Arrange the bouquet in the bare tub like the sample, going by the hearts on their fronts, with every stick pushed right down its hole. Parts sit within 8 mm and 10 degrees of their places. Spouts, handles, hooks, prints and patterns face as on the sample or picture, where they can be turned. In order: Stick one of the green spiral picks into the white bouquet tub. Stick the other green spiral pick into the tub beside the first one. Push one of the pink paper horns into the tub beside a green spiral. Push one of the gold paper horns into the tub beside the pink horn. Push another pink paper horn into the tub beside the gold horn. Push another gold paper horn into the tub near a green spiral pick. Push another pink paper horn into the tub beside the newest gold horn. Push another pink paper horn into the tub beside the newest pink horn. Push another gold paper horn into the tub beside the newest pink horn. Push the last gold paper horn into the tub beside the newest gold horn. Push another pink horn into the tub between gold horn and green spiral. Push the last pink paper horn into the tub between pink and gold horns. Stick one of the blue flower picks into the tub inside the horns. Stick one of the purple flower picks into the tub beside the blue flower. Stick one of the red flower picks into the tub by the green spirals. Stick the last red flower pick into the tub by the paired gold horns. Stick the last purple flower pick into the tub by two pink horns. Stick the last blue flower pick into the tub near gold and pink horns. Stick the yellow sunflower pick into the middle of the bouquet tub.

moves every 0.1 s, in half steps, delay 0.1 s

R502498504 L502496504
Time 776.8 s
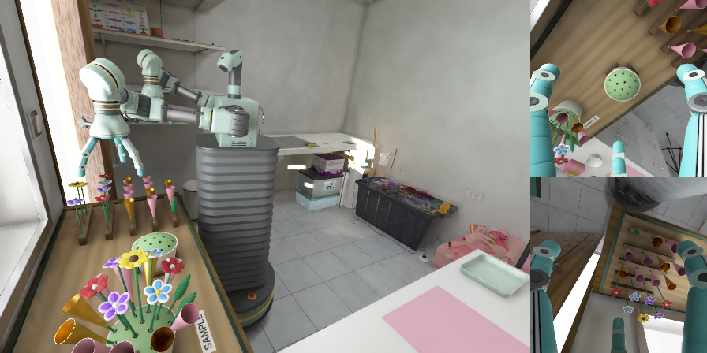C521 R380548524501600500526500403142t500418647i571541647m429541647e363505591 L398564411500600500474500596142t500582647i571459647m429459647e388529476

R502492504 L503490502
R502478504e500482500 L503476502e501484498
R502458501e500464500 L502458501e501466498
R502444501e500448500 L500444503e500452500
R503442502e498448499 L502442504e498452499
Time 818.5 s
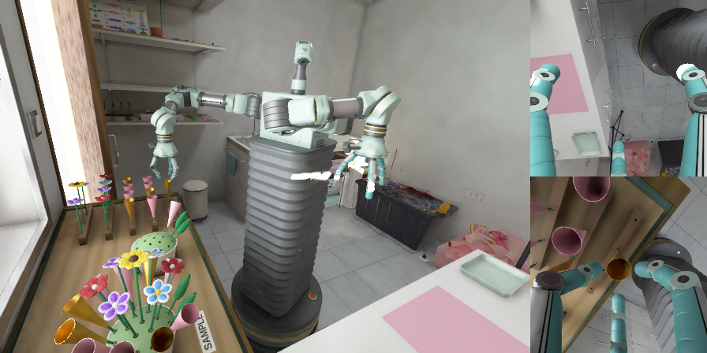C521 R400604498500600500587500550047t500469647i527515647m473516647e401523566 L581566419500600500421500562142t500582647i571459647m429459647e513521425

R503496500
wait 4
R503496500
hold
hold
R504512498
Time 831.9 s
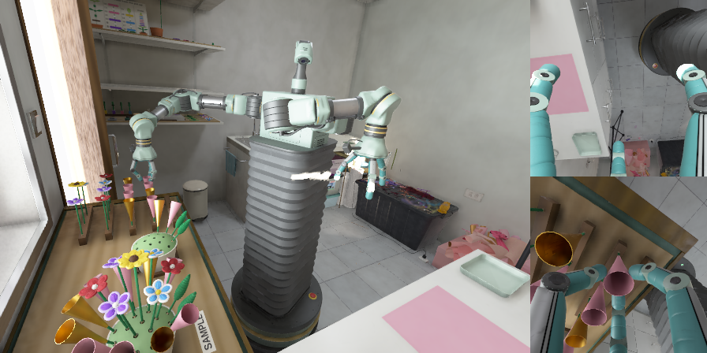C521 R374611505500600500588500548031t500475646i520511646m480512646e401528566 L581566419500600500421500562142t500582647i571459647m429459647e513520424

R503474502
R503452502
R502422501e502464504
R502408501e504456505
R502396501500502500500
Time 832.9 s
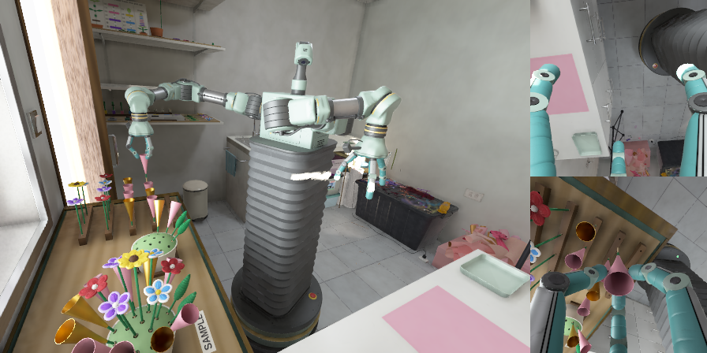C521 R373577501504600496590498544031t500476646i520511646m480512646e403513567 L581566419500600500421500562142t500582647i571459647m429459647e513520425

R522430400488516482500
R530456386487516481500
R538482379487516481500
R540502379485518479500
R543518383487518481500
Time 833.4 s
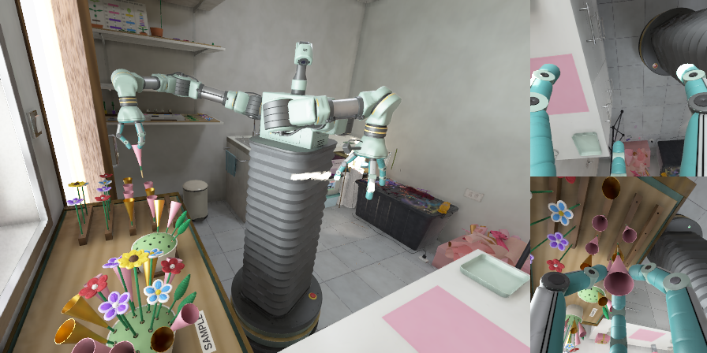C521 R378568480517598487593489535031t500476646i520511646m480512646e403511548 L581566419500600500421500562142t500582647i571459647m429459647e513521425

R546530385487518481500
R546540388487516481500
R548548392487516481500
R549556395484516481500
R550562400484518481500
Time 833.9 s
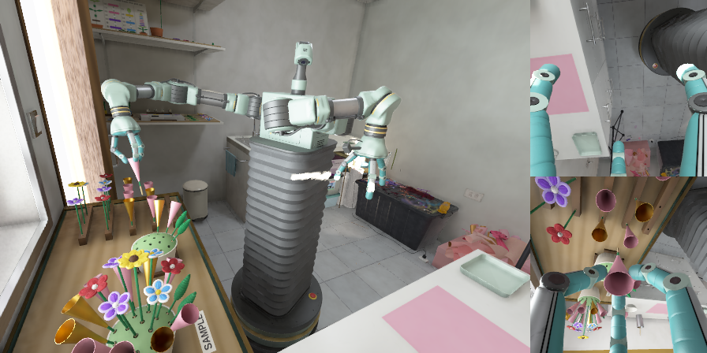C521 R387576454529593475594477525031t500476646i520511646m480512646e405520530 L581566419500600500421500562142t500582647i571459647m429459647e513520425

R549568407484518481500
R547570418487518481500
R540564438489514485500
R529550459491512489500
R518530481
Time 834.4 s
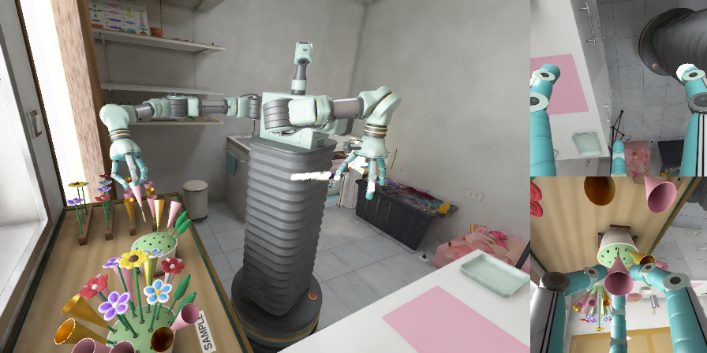C521 R397591435537585463593467516031t500476646i520511646m480512646e408534520 L581566419500600500421500562142t500582647i571459647m429459647e513520425

R508510496497504498500
R504500501498500499500
hold
hold
hold
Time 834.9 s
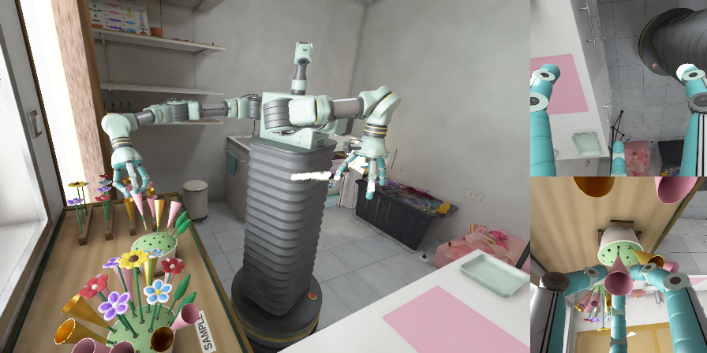C521 R398593434538583460592465515031t500476646i520511646m480512646e409535519 L581566419500600500421500562142t500582647i571459647m429459647e513520425

R505496504
hold
R505498504498500499500
R506504502497500498500
R508510499
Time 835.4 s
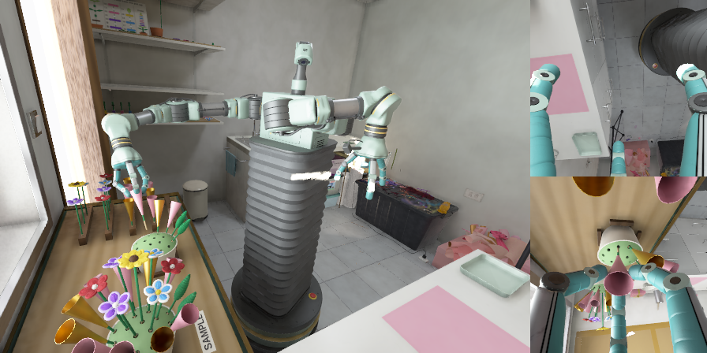C521 R398594434539583459592464515031t500476646i520511646m480512646e409536520 L581566419500600500421500562142t500582647i571459647m429459647e513520425

R512514497497500498500
R512514494
R511514495
R512514494t500501500i497498499m502498499
R516518492
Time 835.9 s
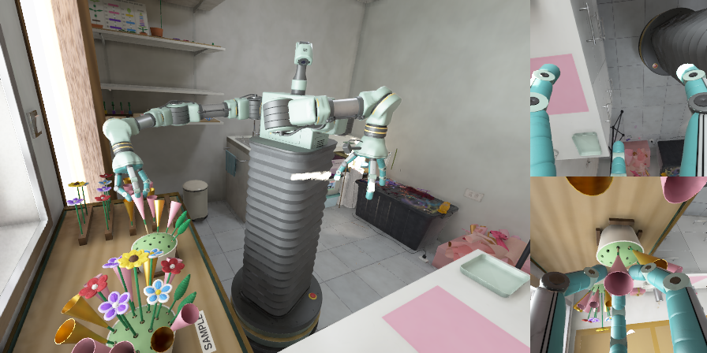C521 R399597432540582458592464516031t500476646i520511646m480512646e409538519 L581566419500600500421500562142t500582647i571459647m429459647e513520425

R516518492
R511512495t500502500m503498499
Ri497499499m503499499
Rt500502499
Rm502500500
Rt500501500i498499500m501500500
hold
Rt500502500i497498499m502499499
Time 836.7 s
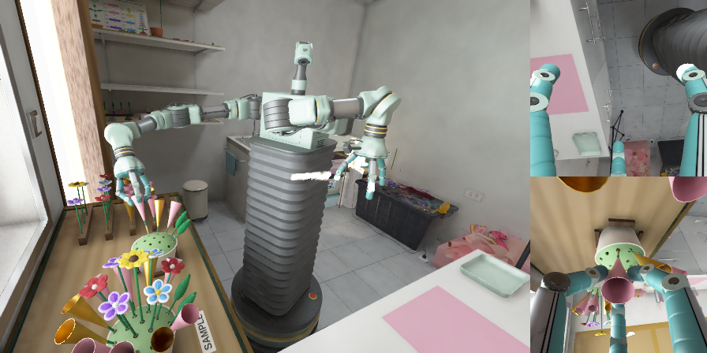C521 R401600431540582458592464516027t500477646i518510646m482510646e410540517 L581566419500600500421500562142t500582647i571459647m429459647e513520425

R505496504t500501500i498499499m501500500
Ri499499499
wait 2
R505498504t500500499i499500500m501500500
Rt500501500i499500500m500499500
R502496504t500498500i501501500m499501500
R499490509t500497500i503501500m497502500
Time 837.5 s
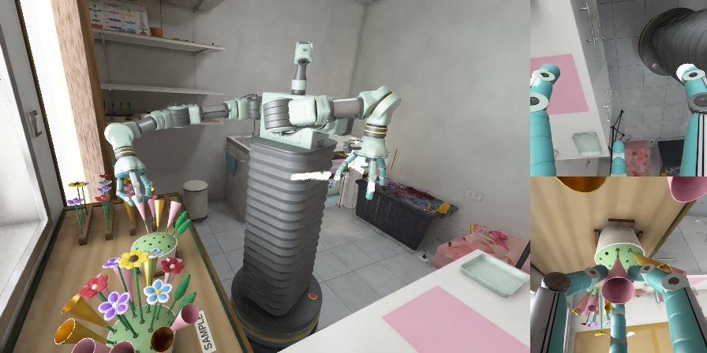C521 R401600431540582458592464516028t500477646i518511646m481510646e410540518 L581566419500600500421500562142t500582647i571459647m429459647e513520425

R493480513t500495500i504502500m496502500
R489468519t500495500i506503500m495503500
R488462521t500497500
R488462521499502502500i503502500m497502500
R491472516
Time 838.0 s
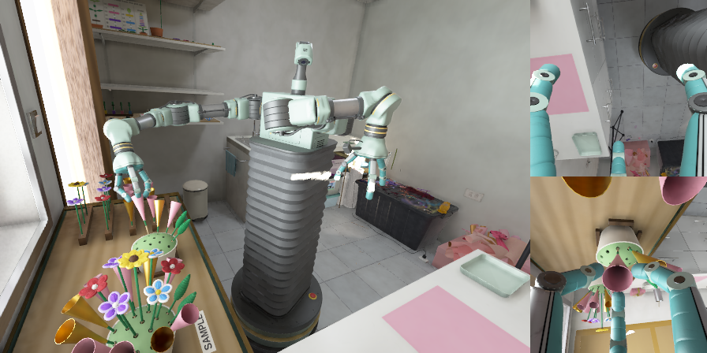C521 R399595434539582458592464516041t500471646i524514646m476513646e408537521 L581566419500600500421500562142t500582647i571459647m429459647e513520425

hold
hold
hold
hold
hold
hold
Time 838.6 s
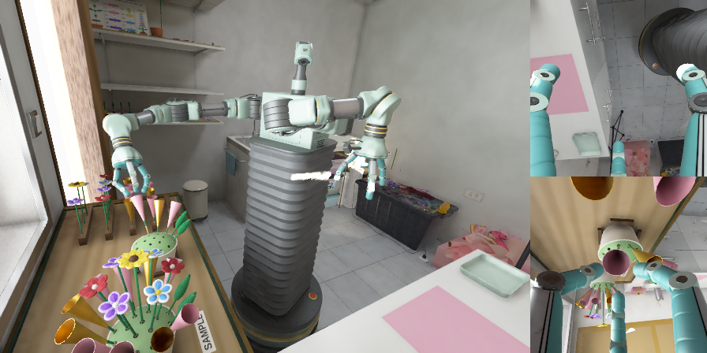C521 R397593435539582458592464515042t500471646i525514646m475514646e407536522 L581566419500600500421500562142t500582647i571459647m429459647e513520425

R509504501t500508500i493496500m507497500
R510510500t500511500i490494500m510495500
R510510500t500512500i490494500m510494500
R507504500t500502499i497498499m503498499
R506500502501498498500t500502499i497498498m503498498
R507502500t500502500i496498499m503498499
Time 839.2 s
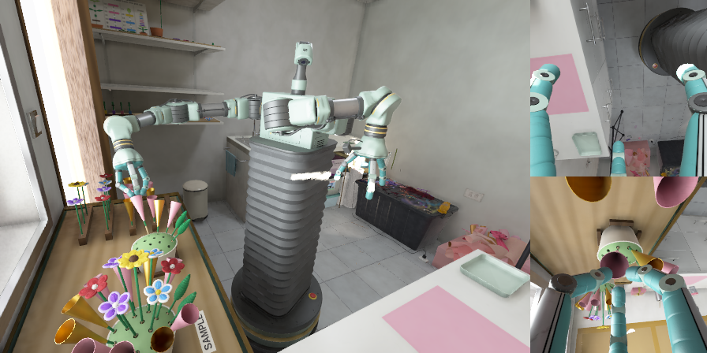C521 R398595435539582458592464515020t500482646i515509646m484509646e408537522 L581566419500600500421500562142t500582647i571459647m429459647e513520425

R509508494t500503500
R514516488i498499500
R518526481t500499501i501501501m499501501
R520528480t500501500i499499500m501500500
R518526481t500500501i501500501m500500501
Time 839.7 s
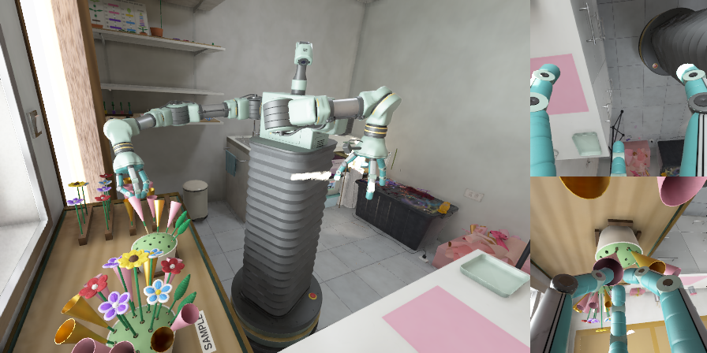C521 R400599432540582458592463516015t500484646i513508646m486508646e410540518 L581566419500600500421500562142t500582647i571459647m429459647e513520425

R515518486t500502499i498499499m502499499
R509508494t500500501i501501501m500500501
R506498502
R499480512
R489464519t500501499
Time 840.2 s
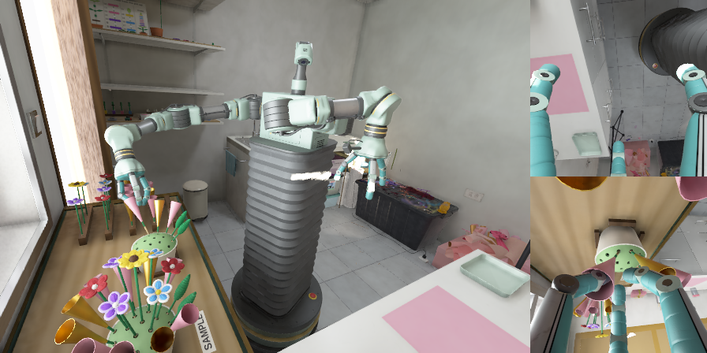C521 R402602430540582458592463515016t500483648i513508647m487508647e411541517 L581566419500600500421500562142t500582647i571459647m429459647e513520425

R489464519
R493476513
hold
R503496502
hold
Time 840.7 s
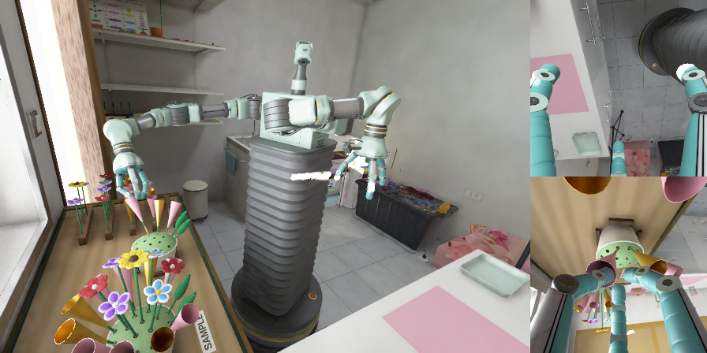C521 R399597432540582458592463516015t500484646i513508647m486508647e409538519 L581566419500600500421500562142t500582647i571459647m429459647e513520425

hold
R508496503
R512492504
R519490504
R522486504
R524486505
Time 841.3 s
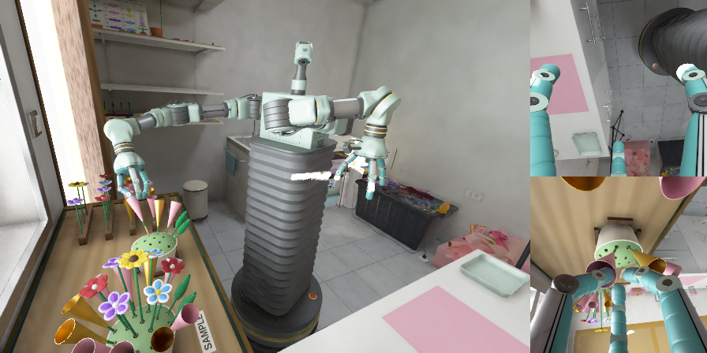C521 R402596432540582458592463516015t500484646i513508647m486508647e408538520 L581566419500600500421500562142t500582647i571459647m429459647e513520425

R524486505
R522488504e499490502
R518490503
R512492504
R506496502
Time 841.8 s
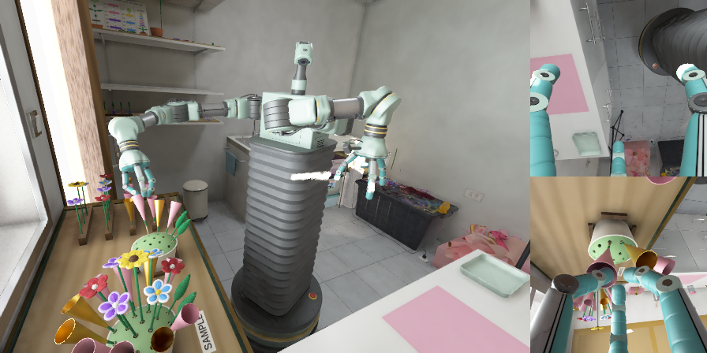C521 R405594432540582458592463516015t500484646i513508647m486508647e407536523 L581566419500600500421500562142t500582647i571459647m429459647e513520425

R498500503
R490504503
R490504503
hold
hold
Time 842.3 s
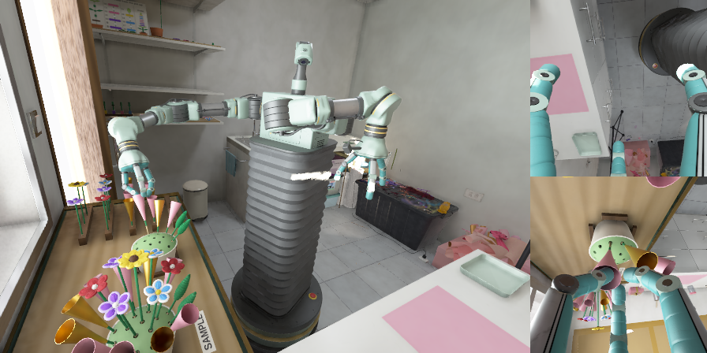C521 R404595432540582458592463515015t500484646i513508647m486508647e408536522 L581566419500600500421500562142t500582647i571459647m429459647e513520425

hold
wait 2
R500490507
R496482509
R492476514
R492474514
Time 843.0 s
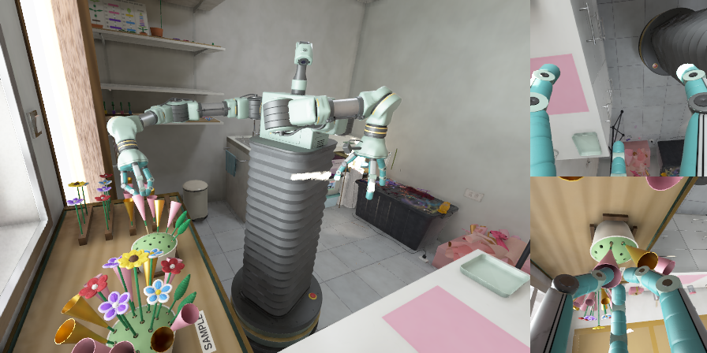C521 R403593433540582458592463516015t500484646i513508647m486508647e407535523 L581566419500600500421500562142t500582647i571459647m429459647e513520425

R489482509
R484490501
R484502496
R486506495
R492504497
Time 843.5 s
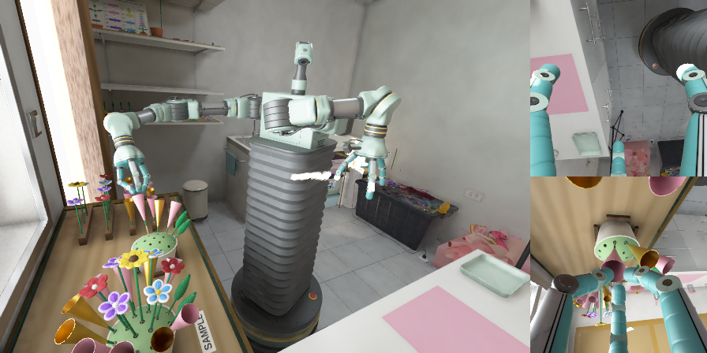C521 R399592434540582458592463516015t500484646i513508647m486508647e408535521 L581566419500600500421500562142t500582647i571459647m429459647e513520425

R497500500
hold
hold
hold
R504500501499502502500
R506504499
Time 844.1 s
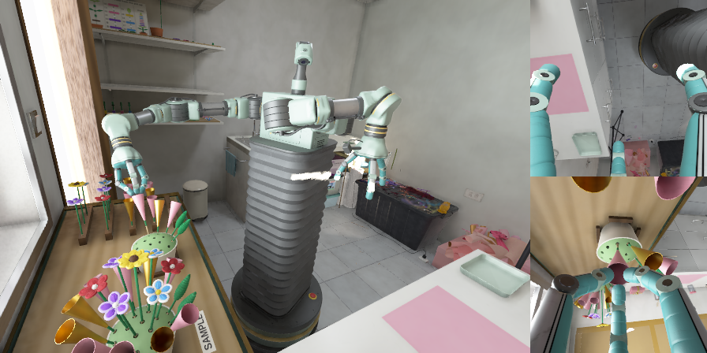C521 R398593434540582458592463516015t500484646i513508647m486508647e408535520 L581566419500600500421500562142t500582647i571459647m429459647e513520424

R509514494499502502500
R513522492
R518532486
R522540484
R522540484t500499501
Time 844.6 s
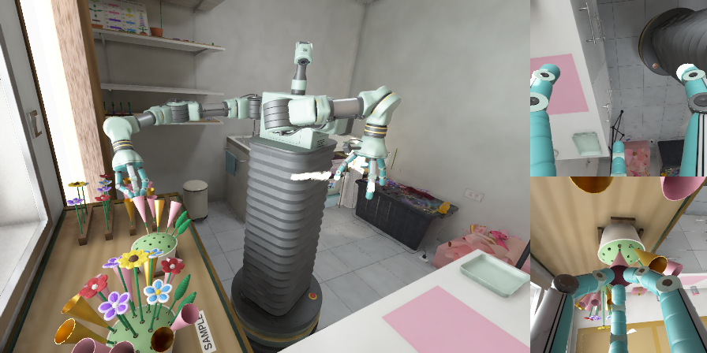C521 R399597432538582457592464515014t500485646i513508647m487508647e409538519 L581566419500600500421500562142t500582647i571459647m429459647e513520425

R519530487
R516518492t500498501i501500500
R514508498m499500500
R505492506t500497502
R497474515t500496502
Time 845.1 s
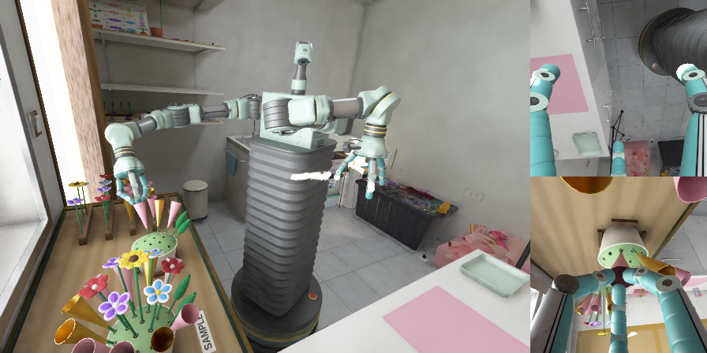C521 R400600430538582457592465514013t500486645i513508646m487508646e410540518 L581566419500600500421500562142t500582647i571459647m429459647e513520425

R495472514t500496502
R496478512t500499500
Rt500501499
R504494505t500502499
hold
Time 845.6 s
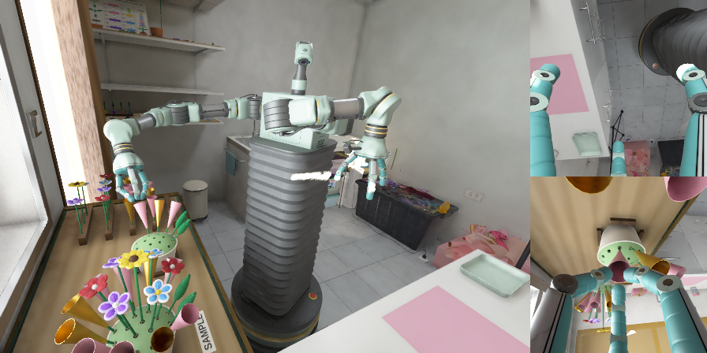C521 R399597432539582458592464515016t500483647i514508646m486508646e409538519 L581566419500600500421500562142t500582647i571459647m429459647e513520424

R502494504t500496500i504502500m496503500
R497482515502500504500t500487500i511507500m489507500
R491468533505500506500t500485500i513507500m487507500
R489458563512500511500t500490500
R488458592517500514500i505503500m495503500
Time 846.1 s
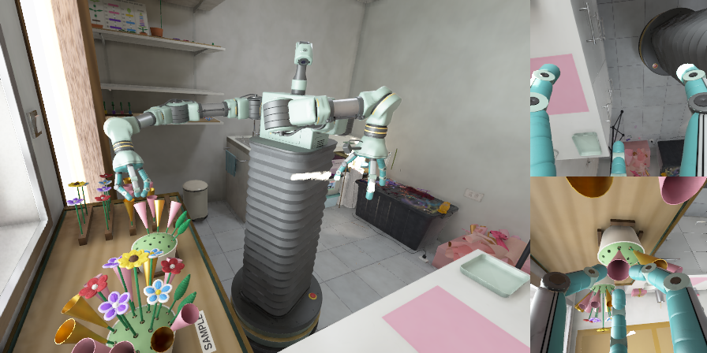C521 R398594436536584460593467514043t500470647i525514646m475514646e407534524 L581567419500600500421500562142t500582647i571459647m429459647e513520425

R493464613519500518500
R496472623520500520500
R502480624522500521500
R502484624525500520500
R504488624525500520500
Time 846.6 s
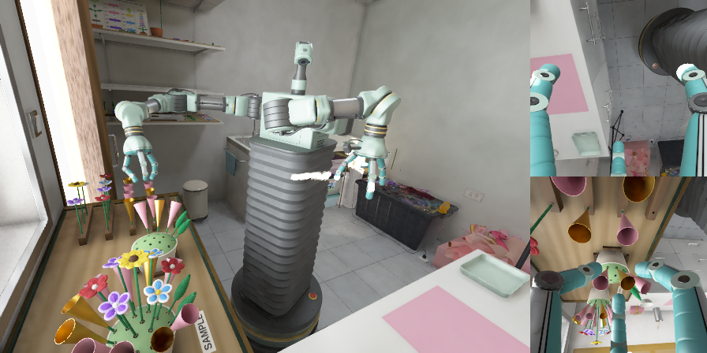C521 R396588462523594473597479509047t500469647i527516647m473516646e401524546 L581566419500600500421500562142t500582647i571459647m429459647e513520425

R504490624525500520500
R506492625524500522500
R506492622524500522500
R504494621524500522500
R504494614523500519500
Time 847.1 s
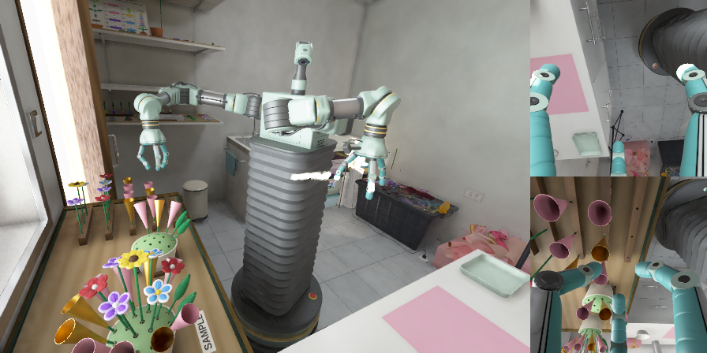C521 R396587487509599489599492507047t500469647i527516647m473516646e402519564 L581566419500600500421500562142t500582647i571459647m429459647e513520425

R504496594518500516500
R504498570515500511500
R502498538
R503498517
hold
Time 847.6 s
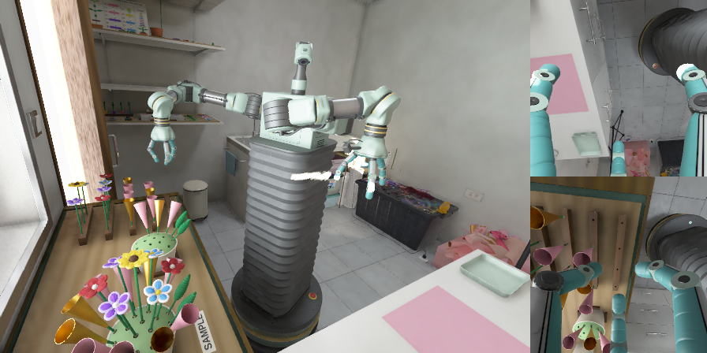C521 R396587504500600500600500506047t500469647i527516647m473516646e403518573 L581566419500600500421500562142t500582647i571459647m429459647e513521425

hold
hold
hold
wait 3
R504498498
hold
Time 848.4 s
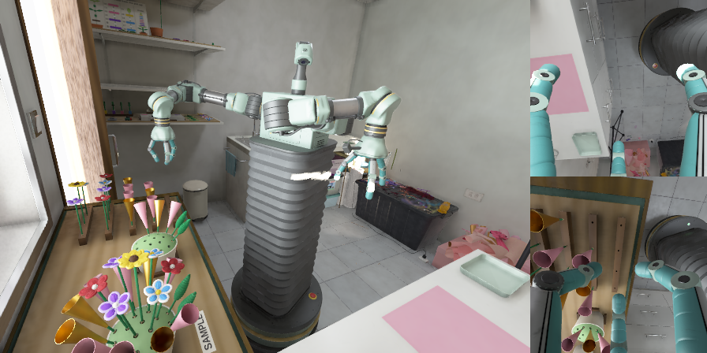C521 R396587504500600500600500506047t500469647i527516647m473516646e403518573 L581566419500600500421500562142t500582647i571459647m429459647e513521425

hold
R502496501
hold
B502501501
B507504504
B516507509
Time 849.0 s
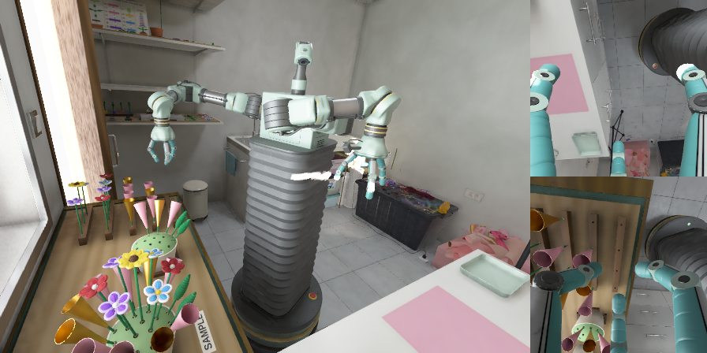C521 R396587503500600500600500506047t500469647i527516647m473516646e403518571 L581566419500600500421500561142t500582647i571459647m429459647e513521423

B525511514
B533515519
B539519523
B545522526
B550524529
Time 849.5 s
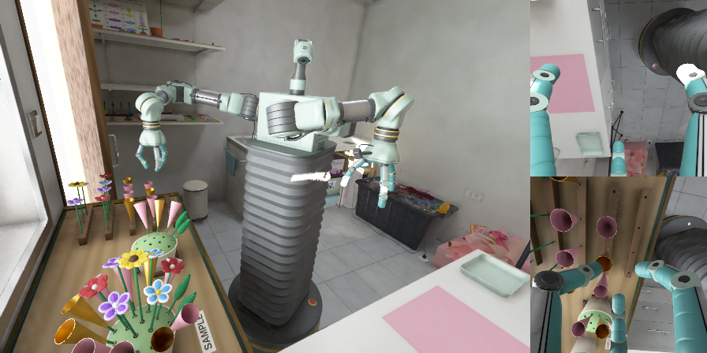C521 R394588474500600500599500513047t500469647i527516647m473516646e396518543 L584567403500600500417500556142t500582647i571459647m429459647e517521404

B553526530
B554527531
B555527531
B554526531
B551524530
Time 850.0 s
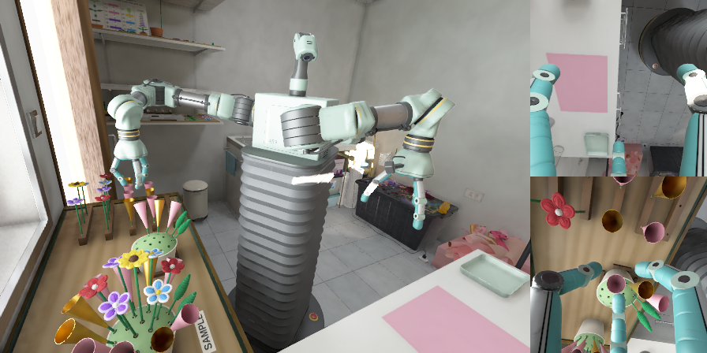C521 R396587429500600500597500524047t500469647i527516647m473516646e390518499 L592566379500600500412500547142t500582647i571459647m429459647e525521373

B546523528
B542520524
B535517520
B528513516
B519509512
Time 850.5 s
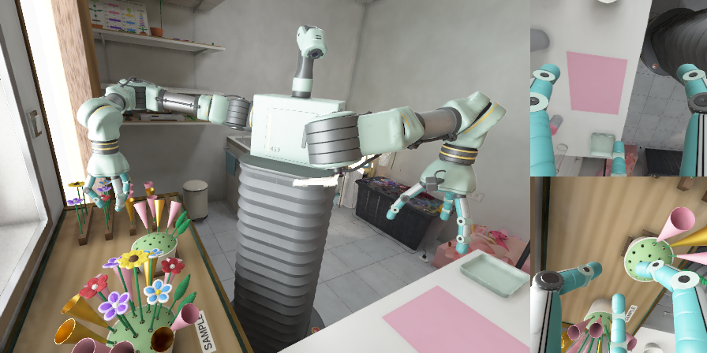C521 R400588396500600500595500531047t500469647i527516647m473516646e389518466 L600567362500600500408500540142t500582647i571459647m429459647e534520350

B511505506
hold
hold
hold
hold
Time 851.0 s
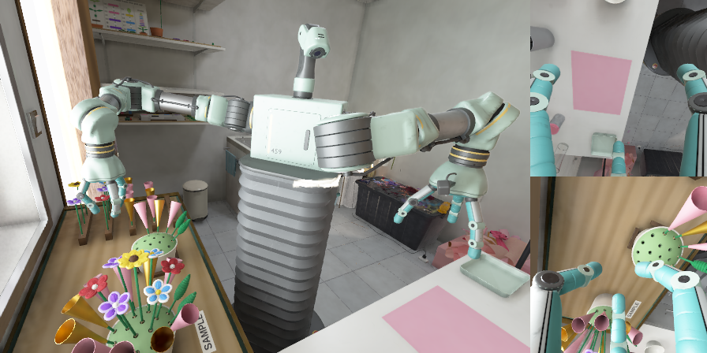C521 R401587393500600500595500532047t500469647i527516647m473516646e389518462 L601566361500600500408500538142t500582647i571459647m429459647e535520347

hold
hold
hold
R503496502
hold
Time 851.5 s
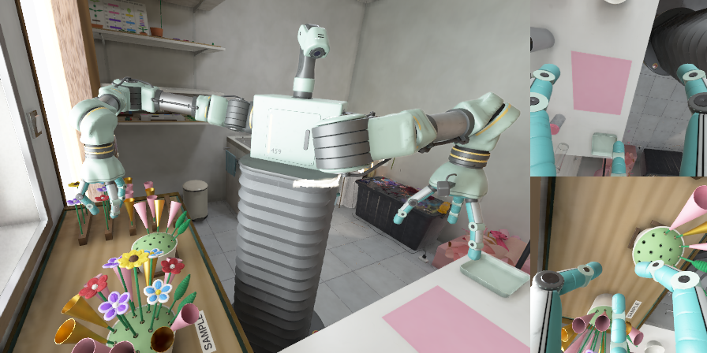C521 R401588392500600500595500532047t500469647i527516647m473516646e389518461 L601567360500600500408500539142t500582647i571459647m429459647e535521347

hold
hold
hold
R497496518
R490496542500502500500
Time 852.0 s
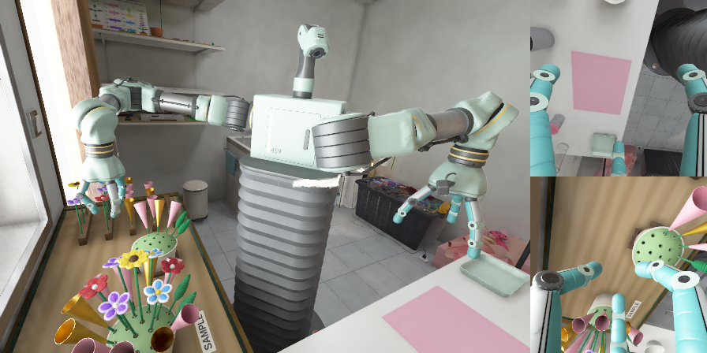C521 R401587393500600500595500532047t500469647i527516647m473516646e389518461 L601566360500600500408500539142t500582647i571459647m429459647e535521347

R478498575500508500500
R473504596500516500500
R469512611500526500500
R470516617500532500500
R470520617500534500500
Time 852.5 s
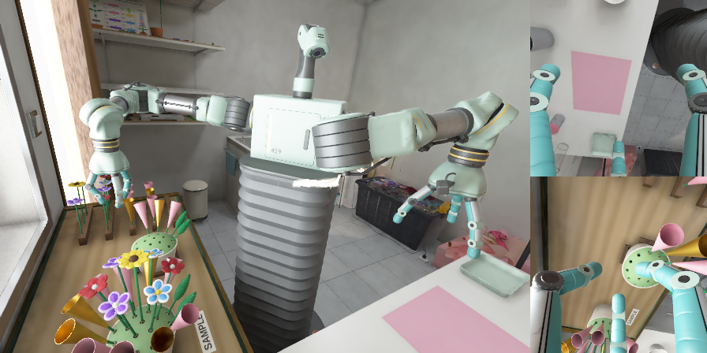C521 R395589412500600500598500520047t500469647i527516647m473516646e389523482 L601566360500600500408500539142t500582647i571459647m429459647e535520347

R470522614502532501500
R468528613502528501500
R468534610502520501500
R466540606500514500500
R465544596500510500500e539540580
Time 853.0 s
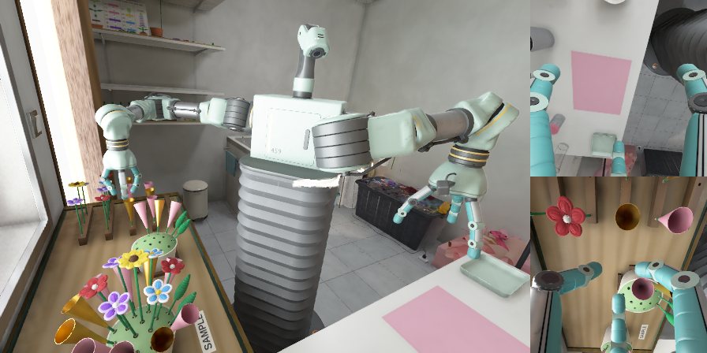C521 R388596436500600500600500501047t500469647i527516647m473516646e396533506 L601566360500600500408500539142t500582647i571459647m429459647e535521347

R473542575
R482536549502506501500
R492522524
hold
hold
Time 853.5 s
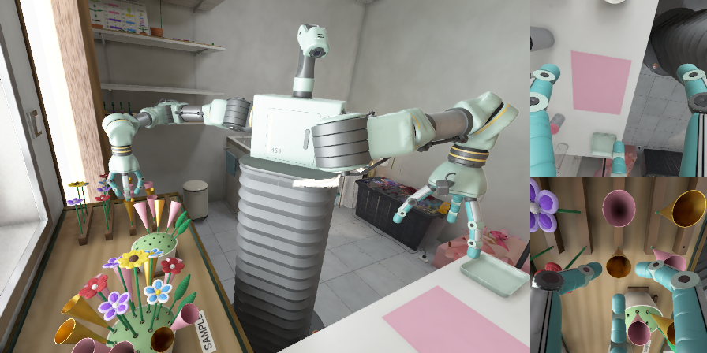C521 R383604447500600500600500497047t500469647i527516647m473516646e401538515 L601566360500600500408500539142t500582647i571459647m429459647e535521347

R503496502
hold
R503498502
R502512504
R500526507497498500500
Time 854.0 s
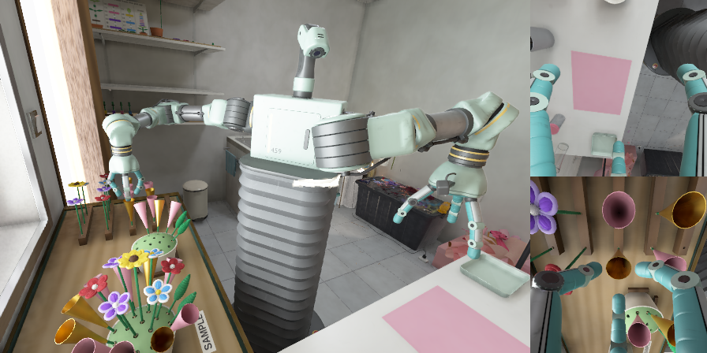C521 R383604447500600500600500497047t500469647i527516647m473516646e401538515 L601566360500600500408500539142t500582647i571459647m429459647e535521347

R500536507
R501534506
R503524502500500500500
hold
hold
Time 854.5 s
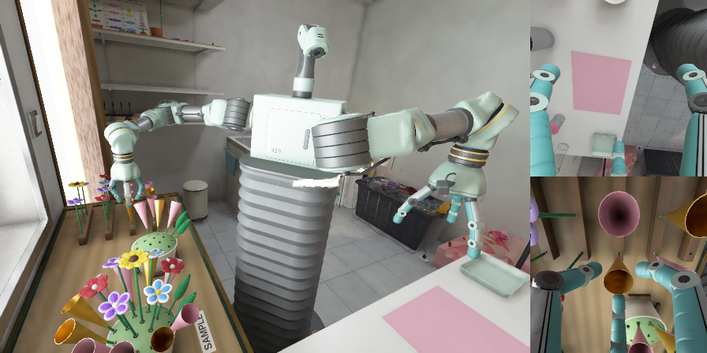C521 R383611448500600500600500497047t500469647i527516647m473516646e401538515 L601566360500600500408500539142t500582647i571459647m429459647e535521347

hold
Rt500504500i497498500m503498500
Rt500505500i496498500m504497500
Rt500505500i496498500
Rt500505500i496498500m504498500
Rt500501500i498499500m502499500
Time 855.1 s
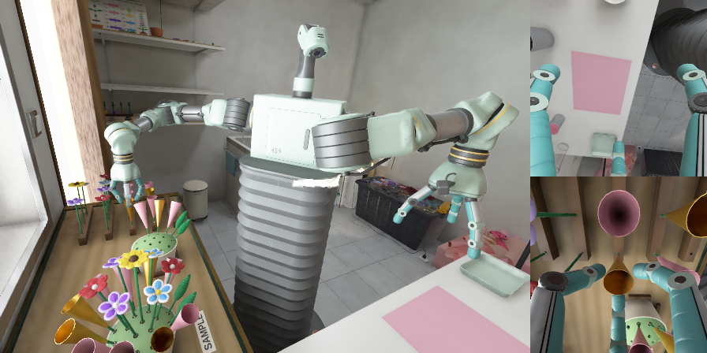C521 R383611448500600500600500497036t500475647i523513647m477513646e401538515 L601566360500600500408500539142t500582647i571459647m429459647e535521347

Rt500503499i496498499m504498499
Rt500501500i499499500m501499500
Rt500503499i497498499m503498499
hold
Ri497498499
hold
Rm503499499
hold
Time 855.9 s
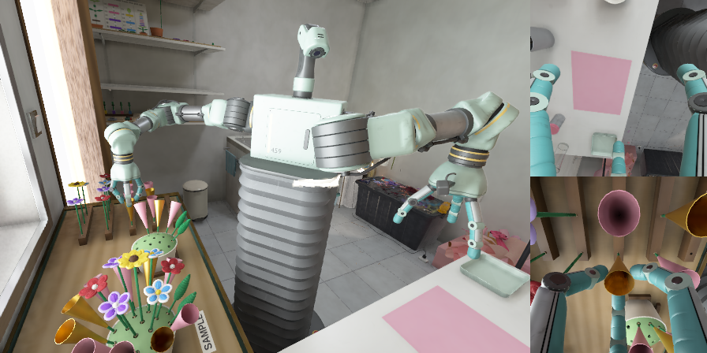C521 R383611448500600500600500497032t500477646i521512646m479512646e401538515 L601566360500600500408500539142t500582647i571459647m429459647e535521347

hold
R503474502
R503448502
R504424498
R508416489502500501500
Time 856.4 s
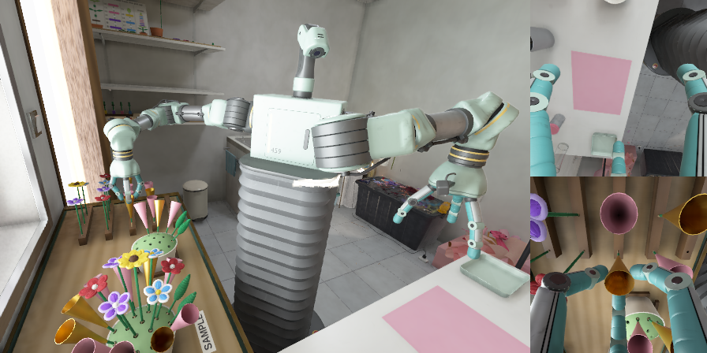C521 R383604448500600499600500497032t500477646i521512646m479512646e401537516 L601566360500600500408500539142t500582647i571459647m429459647e535521347

R519416457
R532422425503498502500
R543432396505498504500
R553440385506498505500
R560450383508498506500
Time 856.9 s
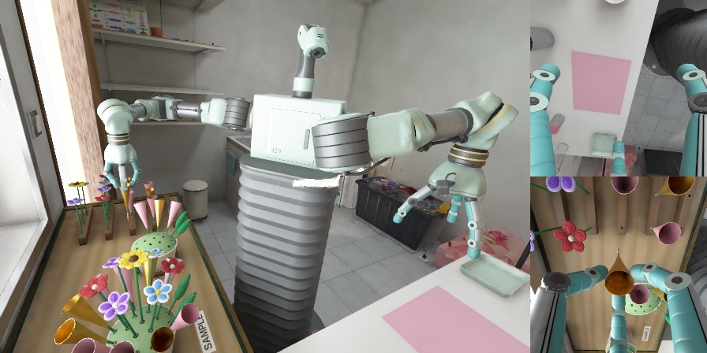C521 R389589432498600502600502498031t500477646i521512646m479512646e394530501 L601566360500600500408500539142t500582647i571459647m429459647e535521347

R566454385508498506500e466440355
R575462389511498508500
R584468393512496511500
R598480401517494514500i497499499m502498499
R610490409520494517500
